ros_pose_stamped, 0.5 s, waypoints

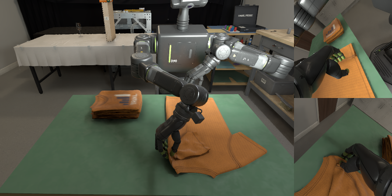R 688 -103 28, 17 17 -97, 7 -98 -16, 1, tips 16 43 121, 21 60 125, 4 59 125, -13 56 122, -27 57 109. L 306 38 84, 0 0 -100, -9 100 0, 38, tips 15 -20 124, 21 -73 125, 4 -73 125, -12 -74 122, -28 -75 109. Base. Camera 1120 -164 510, -86 -3 -51, -3 100 -2
right_pose: {position: {x: 0.6878, y: -0.1033, z: 0.0277}, orientation: {x: -0.992, y: -0.029, z: -0.090, w: 0.082}}
right_gripper: {position: 0.0011}
right_thumb: {thumb_x: 0.0160, thumb_y: 0.0433, thumb_z: 0.1213}
right_index: {index_x: 0.0210, index_y: 0.0597, index_z: 0.1248}
right_middle: {middle_x: 0.0040, middle_y: 0.0592, middle_z: 0.1247}
right_ring: {ring_x: -0.0126, ring_y: 0.0555, ring_z: 0.1222}
right_little: {little_x: -0.0274, little_y: 0.0571, little_z: 0.1094}
left_pose: {position: {x: 0.3062, y: 0.0384, z: 0.0840}, orientation: {x: 0.044, y: -0.999, z: 0.001, w: 0.001}}
left_gripper: {position: 0.0379}
left_thumb: {thumb_x: 0.0153, thumb_y: -0.0204, thumb_z: 0.1243}
left_index: {index_x: 0.0208, index_y: -0.0734, index_z: 0.1253}
left_middle: {middle_x: 0.0039, middle_y: -0.0733, middle_z: 0.1255}
left_ring: {ring_x: -0.0124, ring_y: -0.0737, ring_z: 0.1216}
left_little: {little_x: -0.0277, little_y: -0.0754, little_z: 0.1092}
base: {forward: 0.0000, left: 0.0000, turn_left: 0.000}

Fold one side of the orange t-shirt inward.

right_pose: {position: {x: 0.6881, y: -0.1065, z: 0.0276}, orientation: {x: -0.969, y: -0.009, z: -0.061, w: 0.238}}
right_gripper: {position: 0.0000}
right_thumb: {thumb_x: 0.0172, thumb_y: 0.0533, thumb_z: 0.1172}
right_index: {index_x: 0.0205, index_y: 0.0505, index_z: 0.1216}
right_middle: {middle_x: 0.0042, middle_y: 0.0546, middle_z: 0.1228}
right_ring: {ring_x: -0.0126, ring_y: 0.0551, ring_z: 0.1221}
right_little: {little_x: -0.0273, little_y: 0.0566, little_z: 0.1094}
left_pose: {position: {x: 0.3060, y: 0.0383, z: 0.0840}, orientation: {x: 0.044, y: -0.999, z: 0.000, w: 0.001}}
left_thumb: {thumb_x: 0.0146, thumb_y: -0.0209, thumb_z: 0.1243}
left_index: {index_x: 0.0207, index_y: -0.0726, index_z: 0.1252}
left_middle: {middle_x: 0.0040, middle_y: -0.0728, middle_z: 0.1254}
left_ring: {ring_x: -0.0123, ring_y: -0.0731, ring_z: 0.1215}
left_little: {little_x: -0.0277, little_y: -0.0751, little_z: 0.1091}
